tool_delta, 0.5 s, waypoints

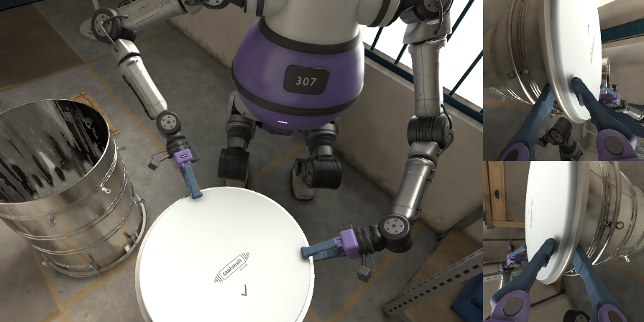R -84 758 461, 40 48 -78, -22 88 43, 28. L 220 758 291, -87 48 -8, -48 -88 -4, 28. Camera 1305, 5 79 61, 100 -6 0

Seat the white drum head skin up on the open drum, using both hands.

R497453473501504496472 L504547473498502506472
